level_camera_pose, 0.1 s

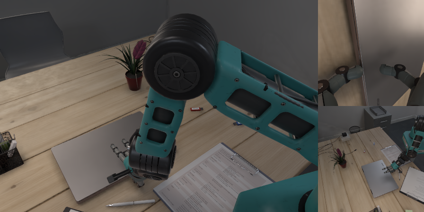R -83 654 503, -35 79 50, -45 -61 65, 21, tips 0 -18 107, 19 85 109, 0 18 109, -19 85 109. Camera 676, 1 63 78, 100 -1 0
R479663376465579550455439565021t500500500i500500500m500500500r500500500

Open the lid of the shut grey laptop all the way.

R479664376464579550455438565019t500502500i500501499m500501500r500501499
